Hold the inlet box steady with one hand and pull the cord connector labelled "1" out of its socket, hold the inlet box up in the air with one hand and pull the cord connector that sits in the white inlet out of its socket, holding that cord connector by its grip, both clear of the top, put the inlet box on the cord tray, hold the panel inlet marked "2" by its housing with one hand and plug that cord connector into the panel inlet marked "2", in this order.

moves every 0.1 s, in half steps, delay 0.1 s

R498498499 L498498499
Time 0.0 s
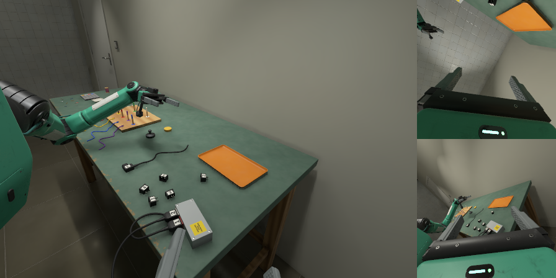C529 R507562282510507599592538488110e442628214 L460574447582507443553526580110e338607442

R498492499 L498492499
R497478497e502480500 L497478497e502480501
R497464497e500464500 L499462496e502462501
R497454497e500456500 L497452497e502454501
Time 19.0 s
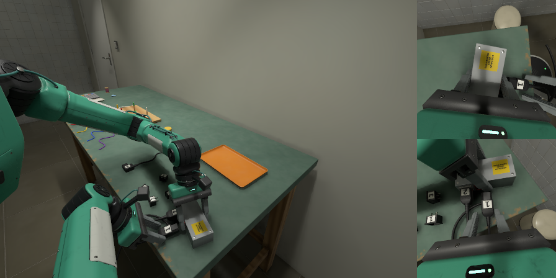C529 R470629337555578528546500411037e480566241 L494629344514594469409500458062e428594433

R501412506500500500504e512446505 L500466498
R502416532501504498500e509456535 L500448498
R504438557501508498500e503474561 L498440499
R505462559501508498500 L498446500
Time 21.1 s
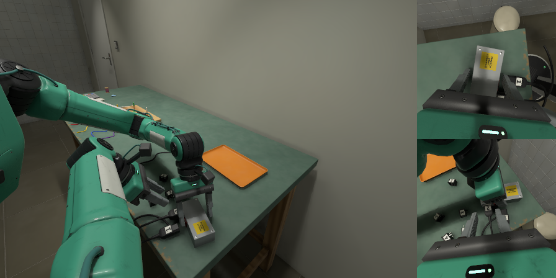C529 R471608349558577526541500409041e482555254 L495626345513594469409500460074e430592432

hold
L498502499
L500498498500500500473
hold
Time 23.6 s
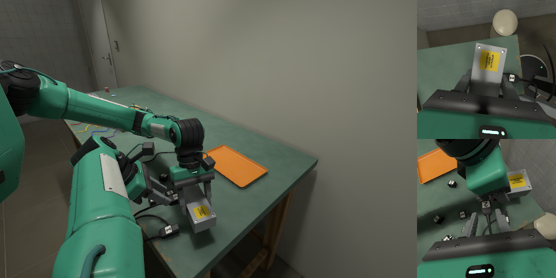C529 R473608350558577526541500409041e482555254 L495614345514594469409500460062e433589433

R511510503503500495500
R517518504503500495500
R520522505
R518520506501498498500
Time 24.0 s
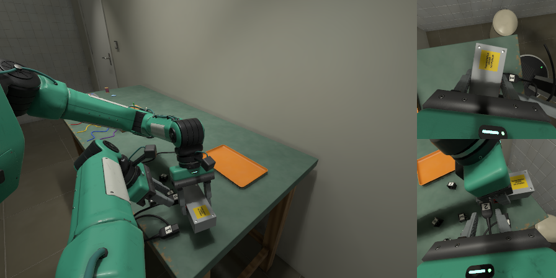C529 R475611351560575527541500409041e482556253 L495614345514594469409500460062e433589433

R512514505
R506508500
hold
hold
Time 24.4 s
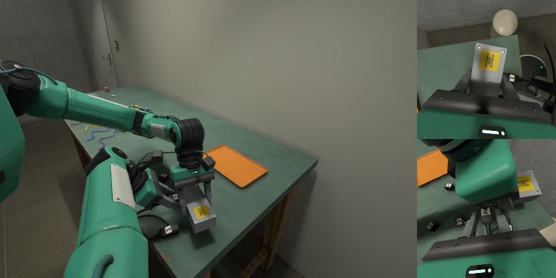C529 R478614352561575528541500409041e481558253 L495614345514594469409500460062e433589433

R498496499500500500473
hold
hold
hold
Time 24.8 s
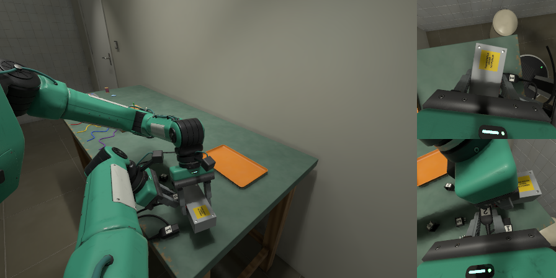C529 R478614352560575528541500409026e481558253 L495614345513594469409500460062e433589433

hold
hold
hold
R495498497 L502496500501502498500
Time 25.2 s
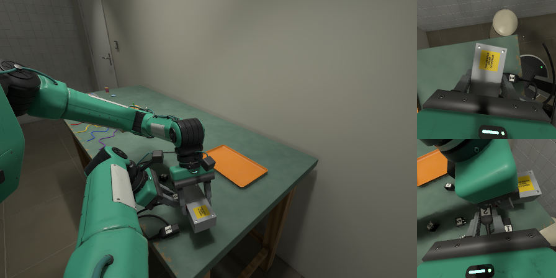C529 R478614352560575528541500409026e481558253 L495614345513594469409500460062e433589433

R493500496499500502500 L506496500501504498500
R490500494 L513496503501506498500
R486500493 L518496506501508496500
R480500493499500504500 L521496511503508495500
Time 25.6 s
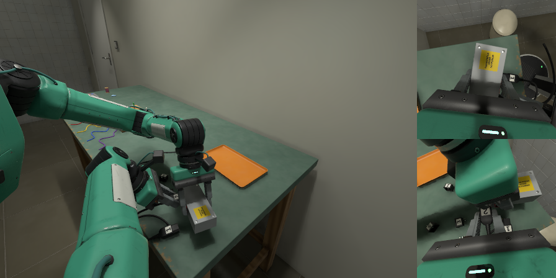C529 R479614352561575527541500409026e481558253 L496614344513594469408500461062e434589432

R473500492 L524496512503508495500
R477498491 L521494509
R490498494498500500500 L511496503
L504496501
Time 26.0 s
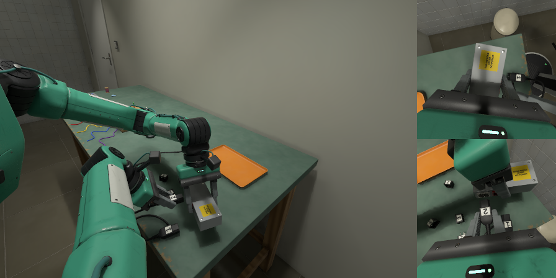C529 R476614351559576527541500409026e481558253 L500614346514594469406502465062e435588432

hold
hold
hold
hold
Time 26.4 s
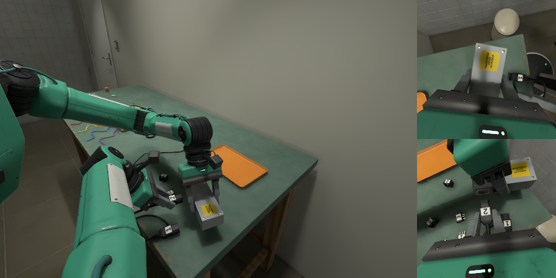C529 R476614351559576526541500409026e481558253 L501614347514594469407502465062e435588432

hold
L502498510502506500500
R498496500 L507500527502514500500
R499486513500496500500 L512500548502524500500
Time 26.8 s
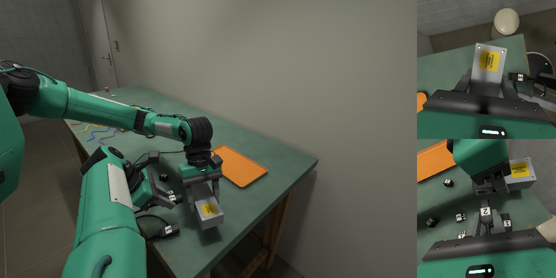C529 R476614351559576526541500409026e481558253 L501614348513594469406502466062e435587432

R500478533500494500500 L518500563504532501500
R504476563500488502500e498482540 L520500571506536500500
R507482585500484502500e494484555 L520502571504538501500
R505496575502486500500e491496552 L519502574504538501500
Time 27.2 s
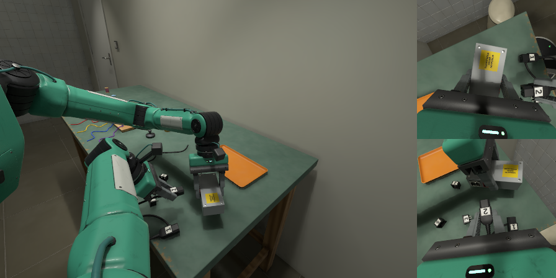C529 R476611359557577529545500411026e481556259 L505615360506595470401502488062e433583437

R500508549502490500500 L519502574504538501500
R499508521 L520502571502536500500
L522500571500536500500
R498498499 L520500571500538502500
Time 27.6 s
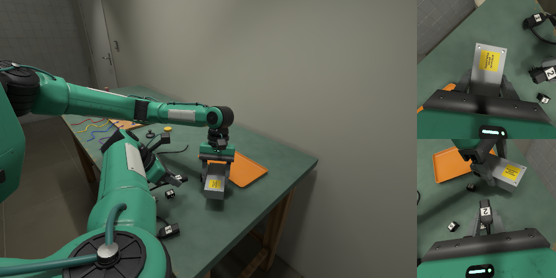C529 R477612371555577533552501414026e480556266 L510616379496596471402502520062e433578440

L519500574500538502500
L519500574498538500500
L521500573498538500500
L520500571496538501500
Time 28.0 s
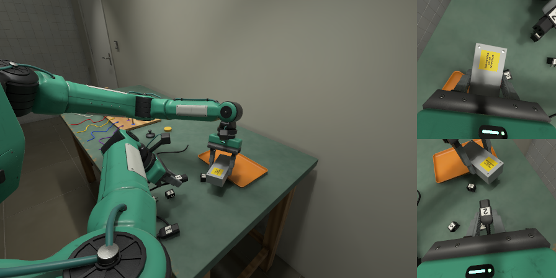C529 R477612371555577534552501414026e479556266 L515617395486595472412501547062e435574440

L520502571496538501500
L521504575496536501500
L522510579496534501500
L522528577496522501500
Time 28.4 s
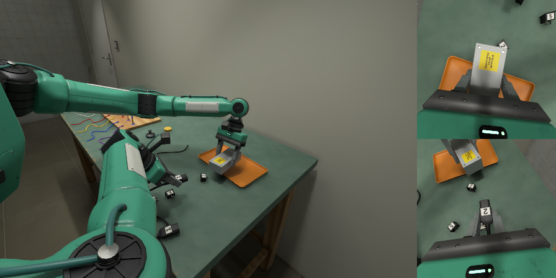C529 R477612371555577534552501414026e479556266 L519618409478594474426501567062e439571438

L522544569500510500500
L514544546502504500500
L507530521
L501514504
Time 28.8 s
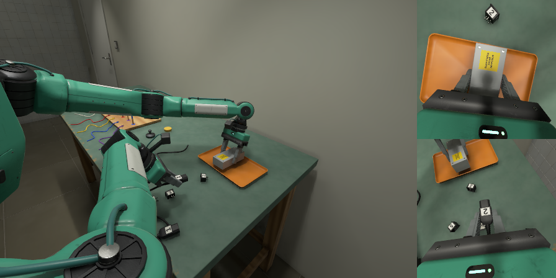C529 R477612371555577534552501414026e479556266 L524627424474593474434502575062e444570434

L498504499501500498518
hold
L497500497498500500500
hold
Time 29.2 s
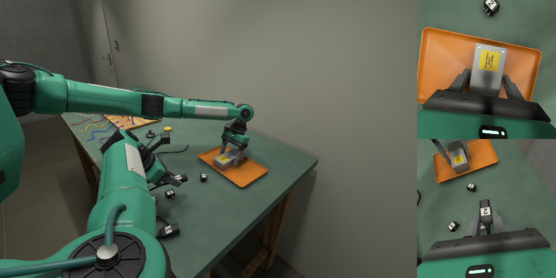C529 R477612371555577534552501414026e479556266 L524629425475594476434502575080e444571433

hold
hold
hold
hold
L502482501
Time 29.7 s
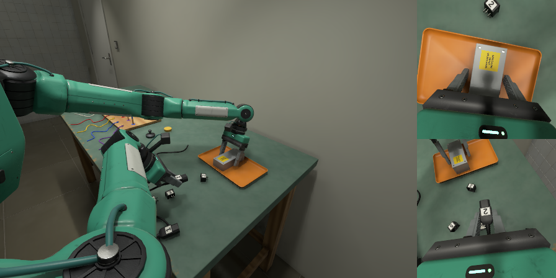C529 R477612371555577534552501414026e479556266 L524629425475593475434502575080e444571433

L506462507
L508436506500504500500e519464495
L502424500500510502500
L481442474502520501500
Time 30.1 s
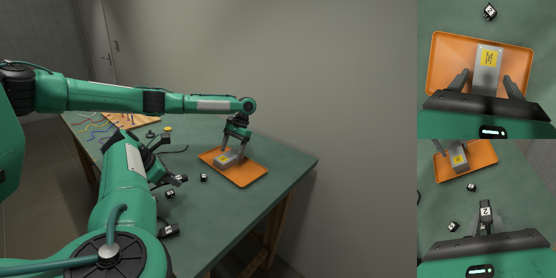C529 R477612371555577534552501414026e479556266 L526617426473593476437502577080e447565433

L457474447502530501500
L444494436501534504500e479500522
L442500434501536504468e483484523
L442508434500536506500e488478518
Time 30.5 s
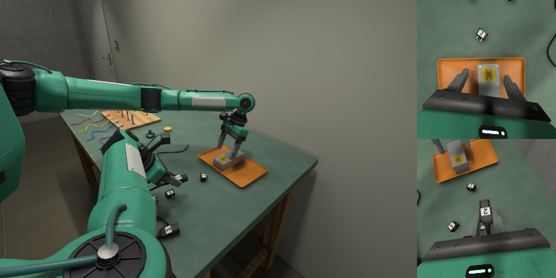C529 R477612371555577534552501414026e479556266 L518614416468593483454500589080e443565437

L444514434498536507500e498488507
L446522435498536507500e502490501
L450524441498534507500e505496497
L461520454498524507500
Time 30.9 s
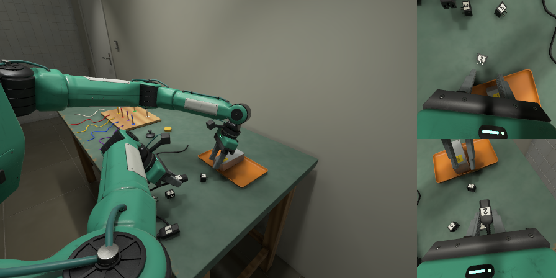C529 R477612371555577534552501414026e479556266 L506618402461592493479499598048e441561441

L473512468497516505500
L485506483499508502500
hold
hold
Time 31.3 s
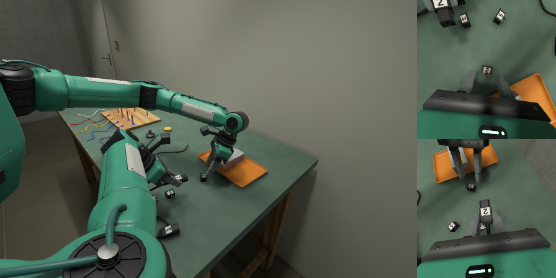C529 R477612371555577534552501414026e479556266 L502621397458591496489500599048e441562440

hold
L496508499500502500500
L491520498500504500500
L489528499
L487530499500502498500
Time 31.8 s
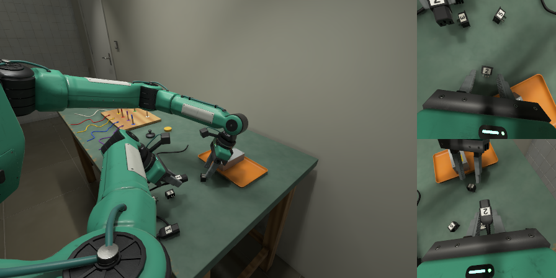C529 R477612371555577534552501414026e479556266 L501623397457590496491500600048e441563440

L487528499
L489522499500502500500
hold
L497500497
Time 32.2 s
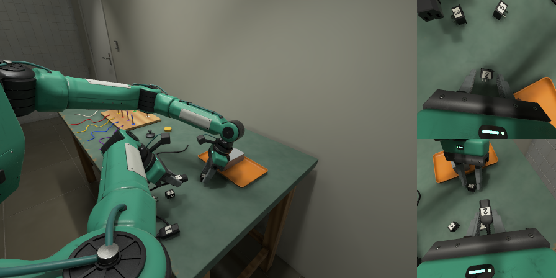C529 R477612371555577534552501414026e479556266 L499629397458591497492500600048e439566440

L497498497502500500466
hold
hold
hold
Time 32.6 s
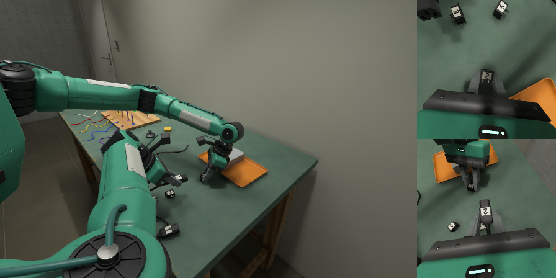C529 R477612371555577534552501414026e479556266 L499630397458591497492499600027e439566440

hold
hold
L500478498
L499460496500498498500
L498446484501488496500
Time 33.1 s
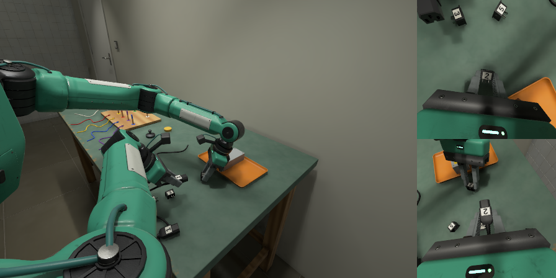C529 R477612371555577534552501414026e479556266 L499627397458591497492499600027e439566440

L495444472502476493500
L496456462502468493500e498486507
R501498498 L495472458502466493500
R514504507500502498500 L495478456502464493500
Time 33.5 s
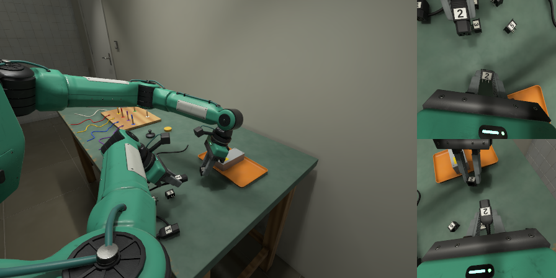C529 R477612371555577534552501414026e479556266 L499618391464593491474499597027e438562443

R526512514500504498500 L495478458500464494500
R530516519 L496482468499472494500
R529514517500502500500 L498488478499482496500
R517506510500502500500
